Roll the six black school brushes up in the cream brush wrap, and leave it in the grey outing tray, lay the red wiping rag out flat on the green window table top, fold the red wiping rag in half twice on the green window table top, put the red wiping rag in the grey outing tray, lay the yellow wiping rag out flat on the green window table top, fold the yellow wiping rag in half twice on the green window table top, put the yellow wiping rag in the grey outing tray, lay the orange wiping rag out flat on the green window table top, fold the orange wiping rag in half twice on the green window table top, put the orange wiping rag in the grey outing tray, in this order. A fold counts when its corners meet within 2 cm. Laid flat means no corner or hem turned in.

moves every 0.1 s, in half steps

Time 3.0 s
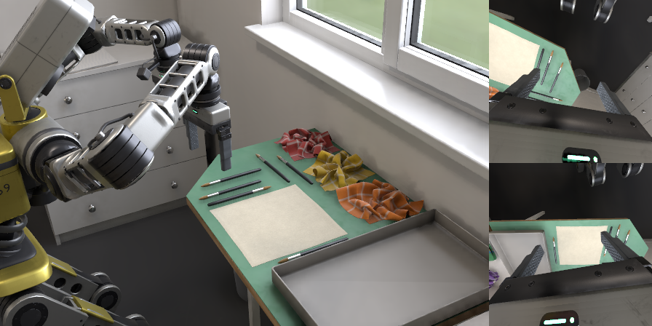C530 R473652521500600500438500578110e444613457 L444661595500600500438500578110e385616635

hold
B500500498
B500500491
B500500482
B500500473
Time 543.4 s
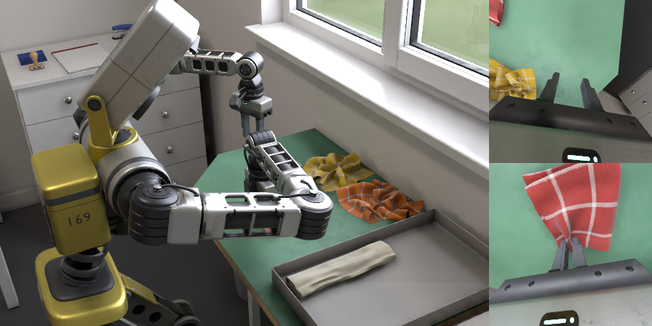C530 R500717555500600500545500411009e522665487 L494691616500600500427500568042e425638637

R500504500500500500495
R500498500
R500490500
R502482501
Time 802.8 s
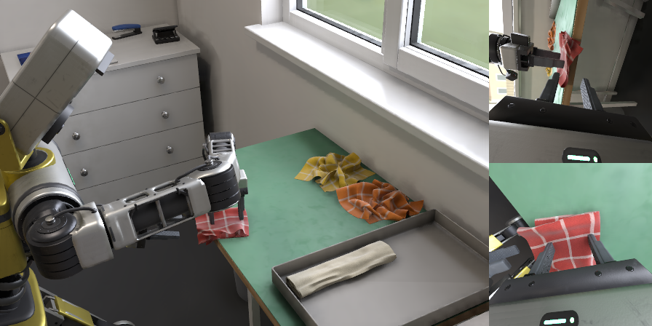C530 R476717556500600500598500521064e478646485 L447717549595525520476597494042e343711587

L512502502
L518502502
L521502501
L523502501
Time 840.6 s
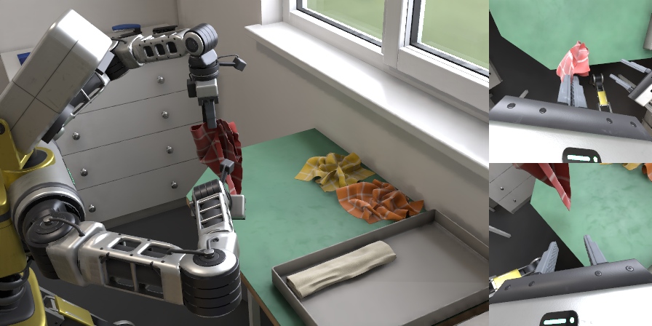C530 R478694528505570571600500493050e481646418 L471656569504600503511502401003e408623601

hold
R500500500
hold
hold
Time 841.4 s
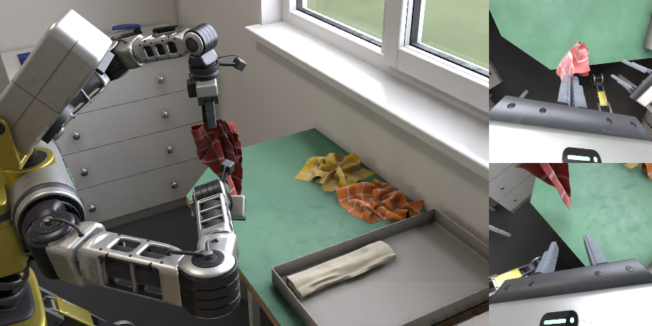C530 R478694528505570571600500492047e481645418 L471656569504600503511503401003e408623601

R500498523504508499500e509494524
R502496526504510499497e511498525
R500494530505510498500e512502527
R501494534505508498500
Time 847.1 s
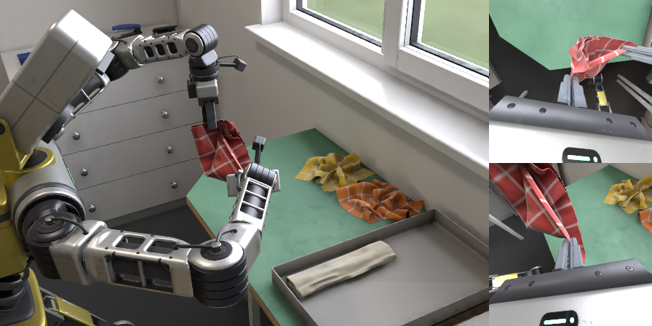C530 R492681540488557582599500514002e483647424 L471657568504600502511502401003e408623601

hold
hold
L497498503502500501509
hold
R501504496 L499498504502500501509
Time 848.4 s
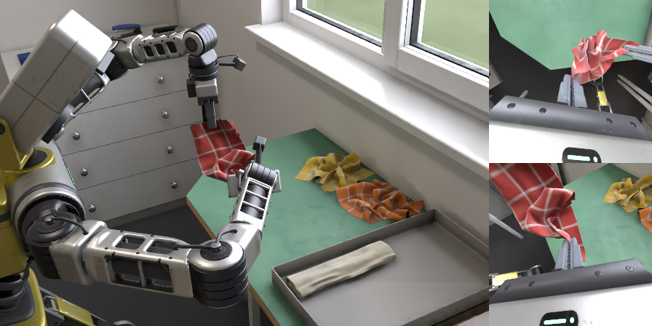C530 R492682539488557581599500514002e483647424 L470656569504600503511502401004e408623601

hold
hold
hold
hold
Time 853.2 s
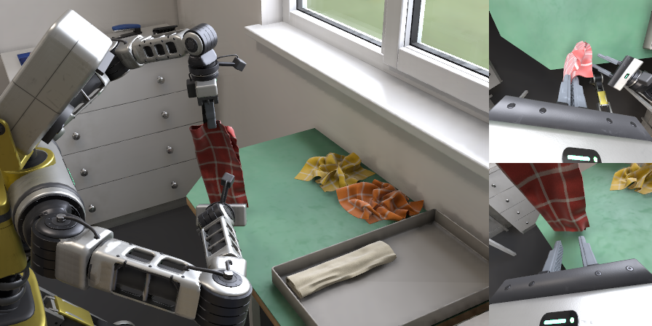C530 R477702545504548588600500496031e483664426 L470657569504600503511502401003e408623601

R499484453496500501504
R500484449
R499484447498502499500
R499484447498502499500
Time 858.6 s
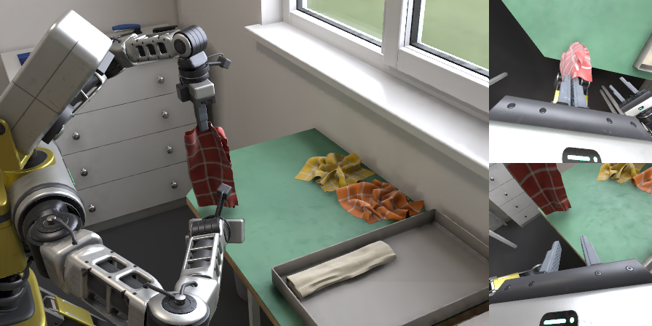C530 R478694518505553585600500494038e470651400 L465656565505600502547500412003e405621602

L477498486498462499500
L477500486498462499500
L477500486498462499500
L475500485498464499500
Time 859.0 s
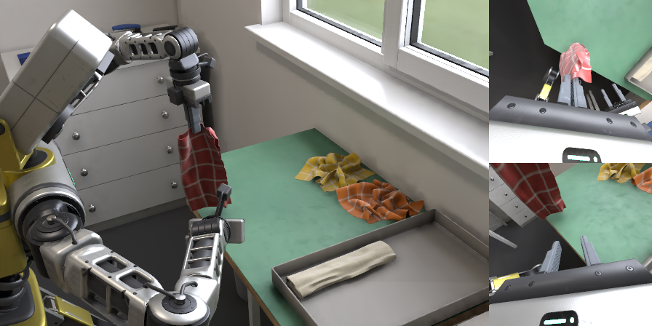C530 R478694518505553585600500494038e470651400 L460656562505600502570498428003e402619603

L477500486498464499500
L478500484498462499500
L478502484497462501500e487486500
L479502487498464499500
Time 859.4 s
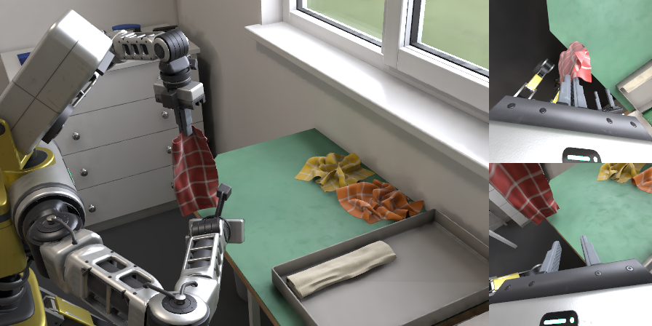C530 R478694518505553585600500494038e470651400 L455656559505600502586497450003e400617604

L481502487498464499500
L481502487498462499500
L483504488498462499500
L483504488498464499500
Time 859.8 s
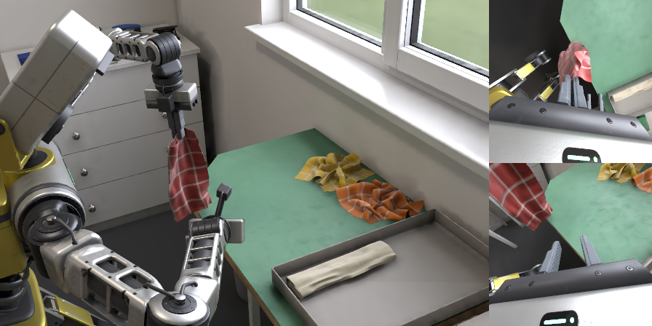C530 R478694518505553585600500494038e470651400 L451657556505600502597496475003e398616604

L485502489498464499500
L486502491498462499500e491486497
L488504492498462499500e489484496
L488504492498464499500
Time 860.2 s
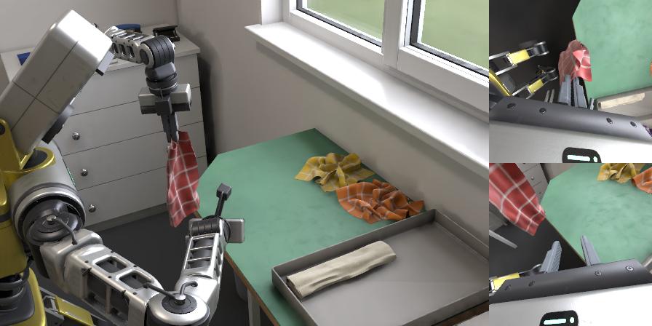C530 R478694518505553585600500494038e470651400 L448657554505600503600495502003e396613604

L490504492498464499500
L492502493498464499500
L494502494498466499500
L495504496498468499500
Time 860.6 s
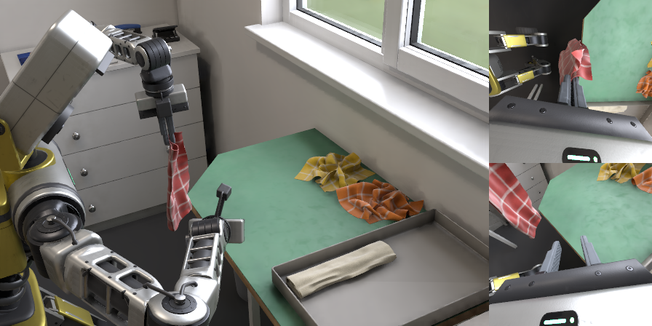C530 R478694517505553585600500494038e470651400 L446658552505600502596495528003e395612603

L495504496498474499500
L497502497498480499500
L499500497500486500500
L498502499500492500500
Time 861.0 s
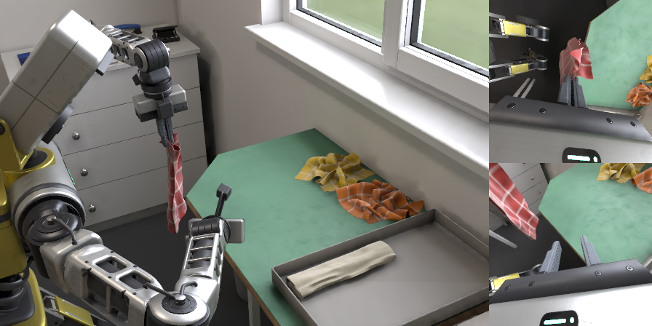C530 R478694518505553585600500494038e470651400 L446659552505600502590495543003e394611603

L500508500
L500516500e499500502
L502524501e501504503
L502530501e503508503
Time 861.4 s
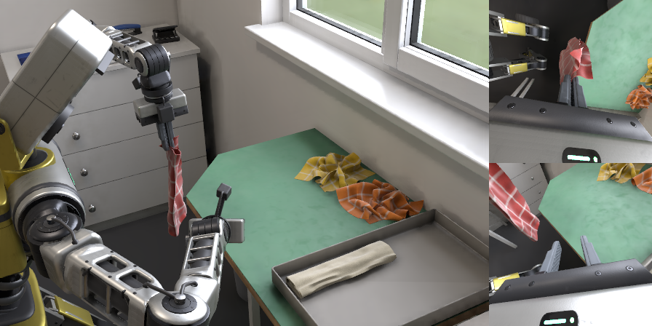C530 R478694517505553585600500494038e470651400 L446662552505600502590495544003e394611603

L503534503
L503534503
L508532503
L511530504
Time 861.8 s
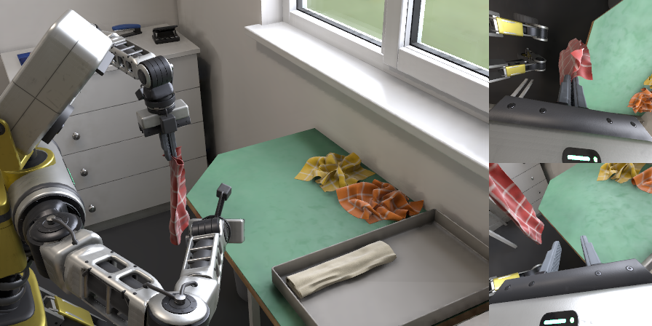C530 R478694518505553585600500494038e470651400 L447669552505600502590495544003e395614604

L513522506
L513514506
L513508506
L514504507
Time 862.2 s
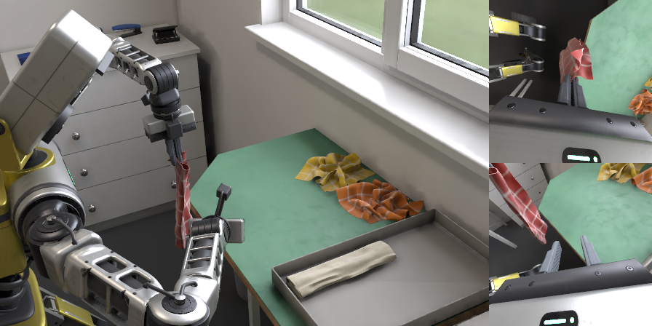C530 R478694517505553585600500494038e470651400 L449673554505600502590495544003e397616605

L516502508
L518502508
L520502509499500502500
L521502512
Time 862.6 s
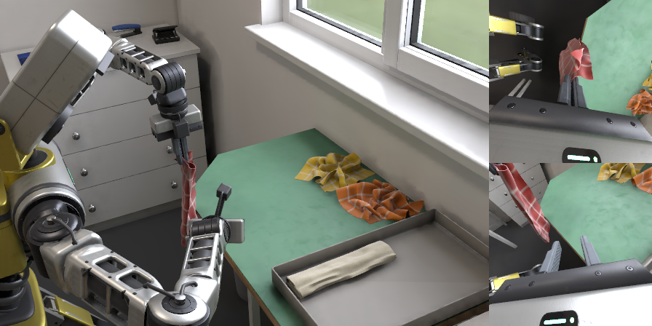C530 R478694517505553585600500494038e470651400 L453673555504600502590495544003e399617604

L523504512e508500494
L525504513
L527504513
L529508514
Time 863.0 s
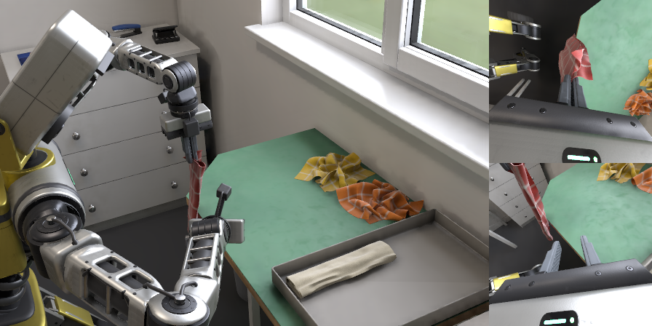C530 R478694517505553585600500494038e470651400 L458674558504600502590496544003e401618603

L531508515499498502500
L531510515
L531510515
L531512515
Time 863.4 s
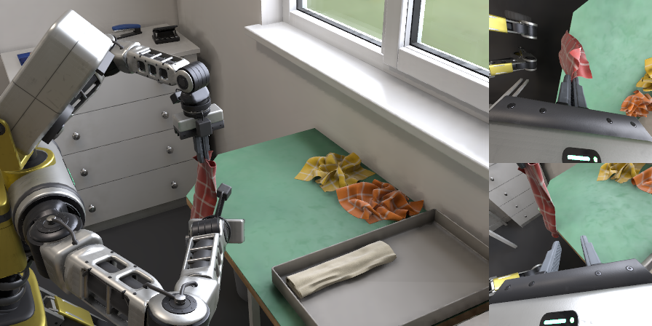C530 R478694518505553585600500494038e470651400 L465676561503600501589497545003e405620602

L531512515
L531514515500500500500
L531514515e516506491
L529516514499500502500e517506489
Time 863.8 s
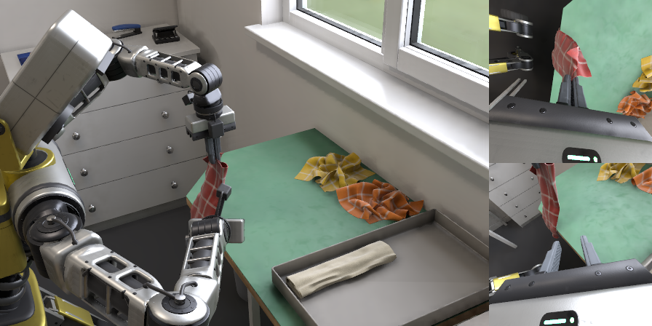C530 R478694518505553585600500494038e470651400 L471679564502600501589497545003e408623600

L527516513
L527516513
L525516513
L523516512500500500500
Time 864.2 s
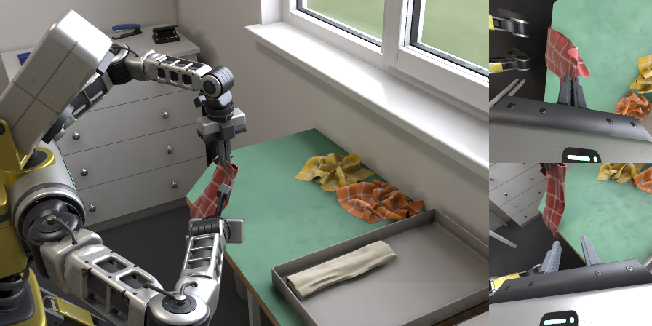C530 R478694517505553585600500494038e470651400 L477682567501600501589498545003e412625598

L520516509
L518514508
L516514508500500500500
L516514508
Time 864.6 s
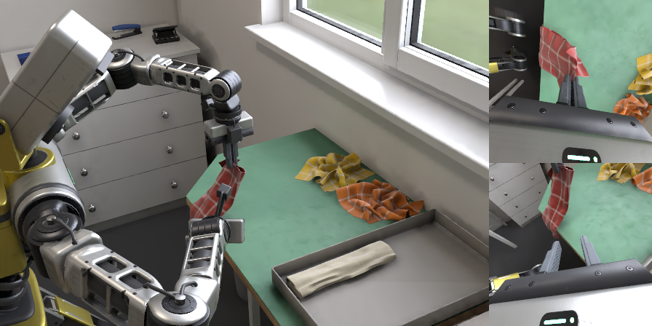C530 R478694518505553585600500494038e470651400 L481685569501600501590499544003e414628597

L514512507499500502500
L511508506
L506506502
L502502501
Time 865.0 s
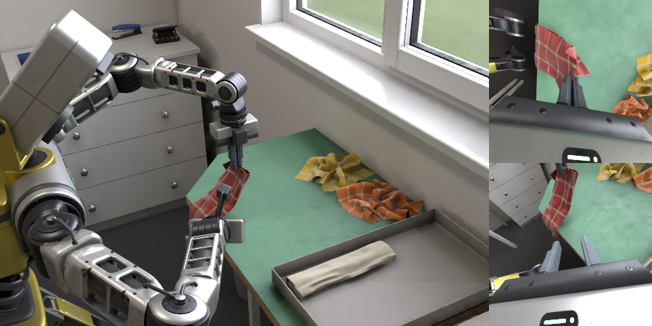C530 R478694518505553585600500494038e470651400 L483687571500600500590500544003e416630596

hold
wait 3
L500498500
hold
hold
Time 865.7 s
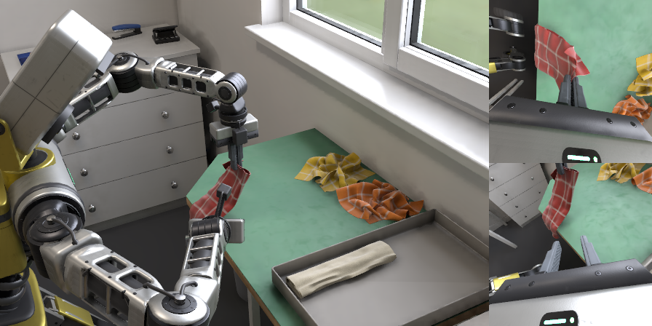C530 R478694518505553585600500494038e470651400 L483687571500600501590500544003e416629596

hold
L504502501
L507504504
L511508506
L513508506
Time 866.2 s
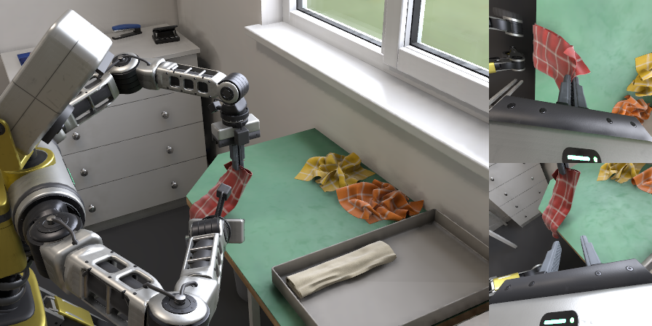C530 R478694518505553585600500494038e470651400 L485688571500600501590500544003e417630595

L514510507
L516510508
L518512508
L518514508
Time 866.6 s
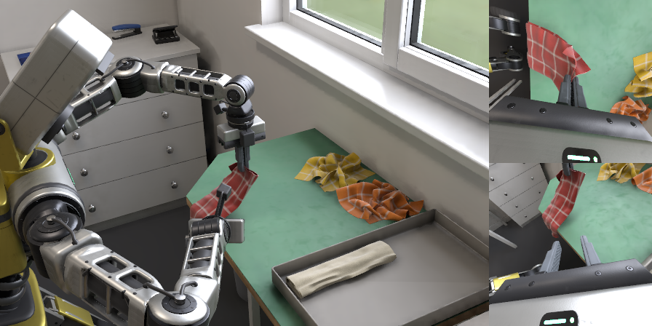C530 R478694518505553585600500494038e470651400 L488690573500600500590500544003e419632593

L518514510
L518514508
L520514509
L518516508e511506485
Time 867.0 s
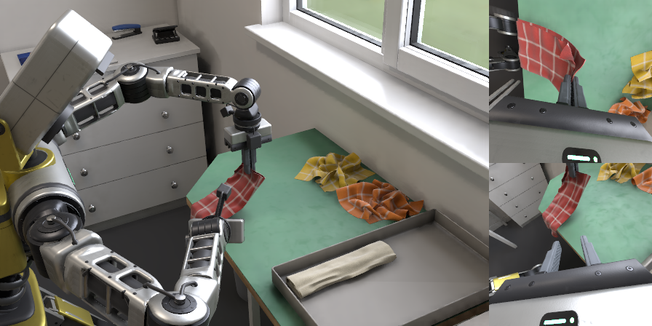C530 R478694517505553585600500494038e470651400 L492693575500600500590500544003e422635591

L516516508
L514514509
L513514506
L511512506
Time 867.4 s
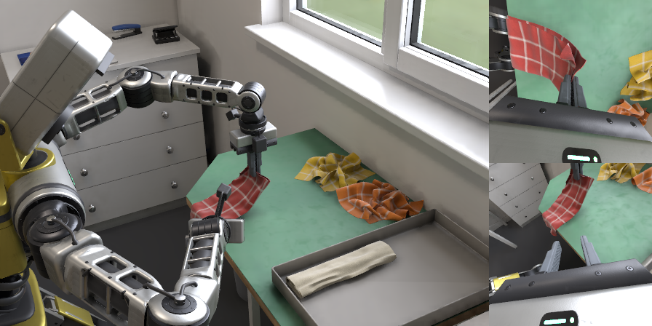C530 R478694518505553585600500494038e470651400 L495697577500600500590500544003e424637588

L509510503
L508510503
hold
hold
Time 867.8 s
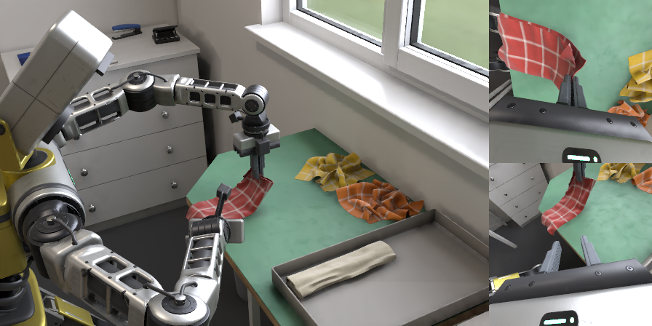C530 R478694517505553585600500494038e470651400 L497699577500600500590500544003e426639587

hold
hold
hold
hold
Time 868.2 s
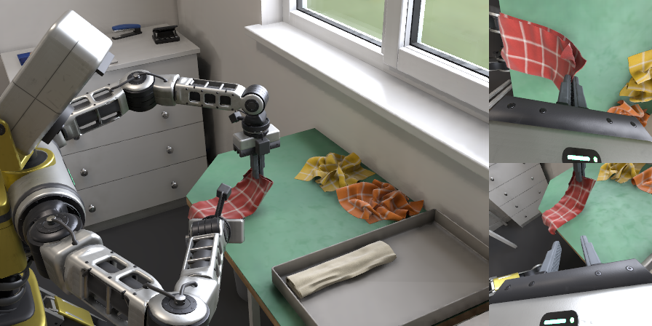C530 R478694517505553585600500494038e470651400 L497699577500600501590500544003e425639587

hold
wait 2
L503498503501500498500
L505496504501498496500
L507492504501498496500
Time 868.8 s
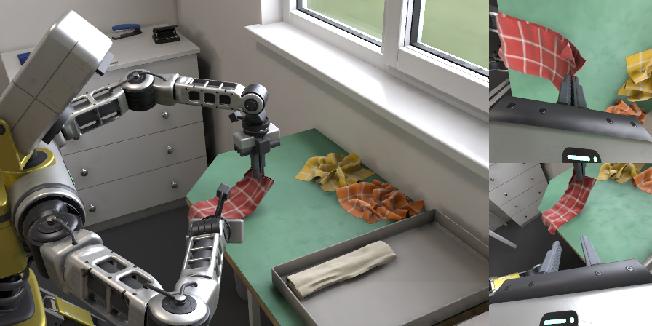C530 R478694518505553585600500494038e470651400 L497698578502600501589498545003e425639587

L507490504501498496500
L507488504501498496500
L507486504504498495500
L505484504
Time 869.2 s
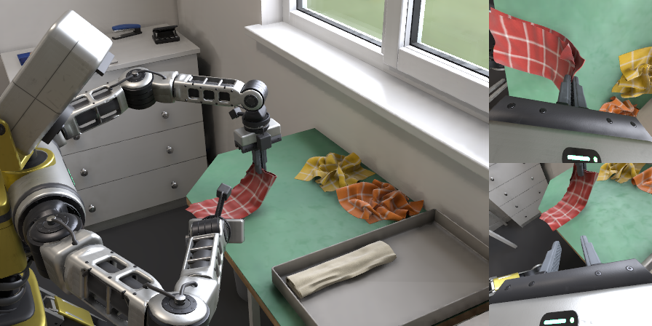C530 R478694518505553585600500494038e470651400 L499695579505600503589494546003e425637587

L502484505501498496500
L503484503501498496500
L501486503502498494500
L498488499
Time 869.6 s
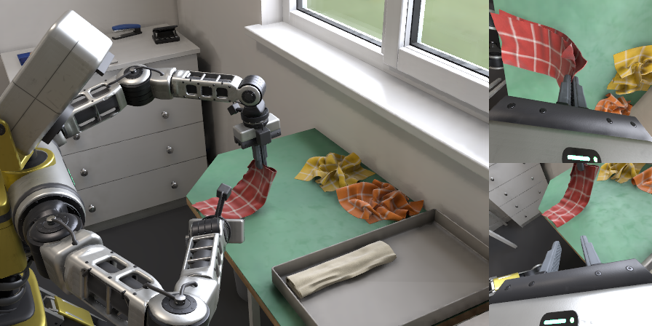C530 R478694517505553585600500494038e470651400 L499692579508600504588491547003e424635588

L497492501501498496500
L499496502
hold
hold
hold
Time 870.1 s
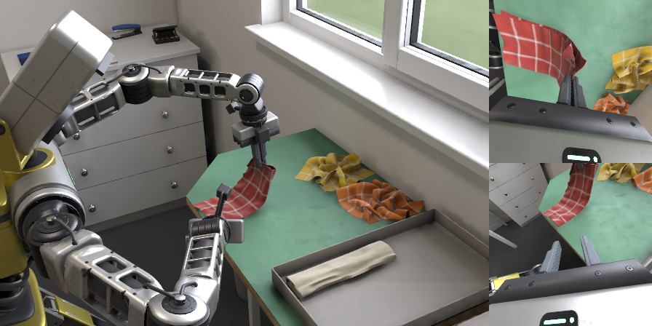C530 R478694518505553585600500494038e470651400 L499691580509599505587490548003e423635589

L494496498503498499500
L487492495504496495500
L479490493504498493500
L473492491503500492500e472476526
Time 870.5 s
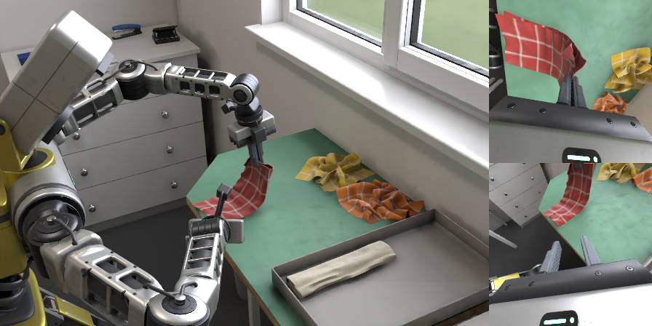C530 R478694518505553585600500494038e470651400 L497690579512599507586486549003e420632592

L470494488505500491500
L467496486506500489500
L465500486506500487500
L463502485507500486500
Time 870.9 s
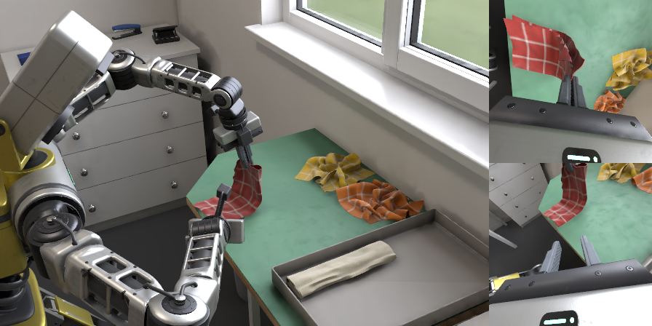C530 R478694518505553585600500494038e470651400 L490689576520597511585477548003e413628598

L463506483510500484500
L463508483510500482500
L465512484510500482500
L465516486510500482500
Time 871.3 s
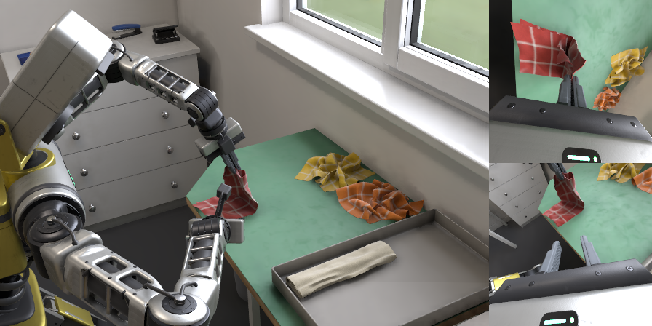C530 R478694518505553585600500494038e470651400 L482691572532593518581463545003e406625603

L467520486511500480500e482488509
L471520486511500480500
L472520488510500482500
L476524490510500484500
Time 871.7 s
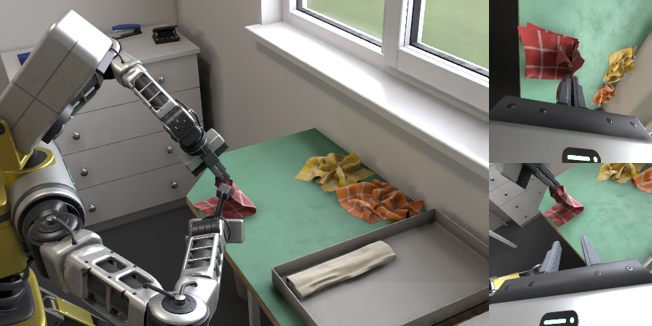C530 R478694517505553585600500494038e470651400 L476695569545586526575448542003e404623604

L479524493510500484500
L482522492508500484500
L485518495507500486500
L491512497506500489500
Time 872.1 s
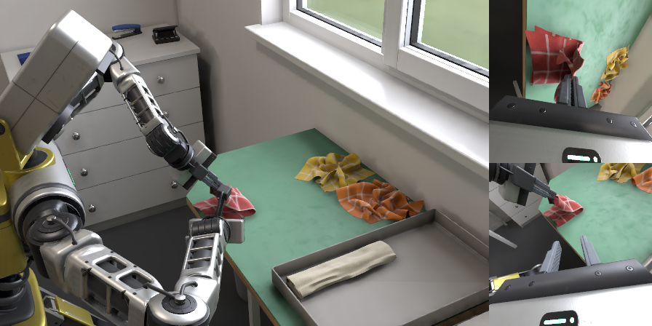C530 R478694518505553585600500494038e470651400 L472699568554578531568438538003e405625605

L494506498
hold
hold
hold
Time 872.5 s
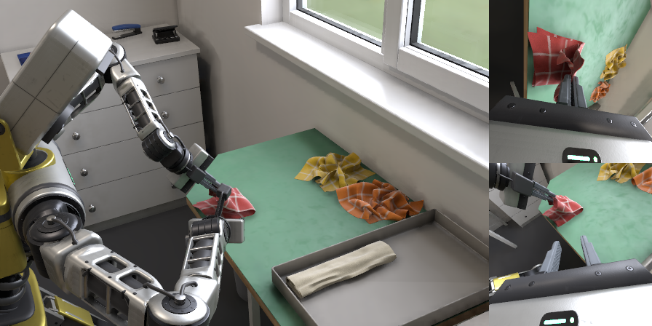C530 R478694518505553585600500494038e470651400 L471700568556577532567436538003e405626604

L506496502499500504500
L509492505496500507500
L514484507494500513500
L520476509490500518500
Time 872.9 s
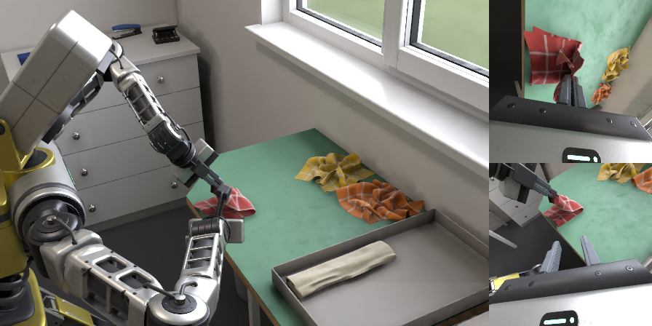C530 R478694518505553585600500494038e470651400 L473698569550582529571442540003e404625605

L528472512488500521500
L533470515485500525500e503486491
R498502506 L537472515485502525500
R494502511498498499500 L540474518486500523500
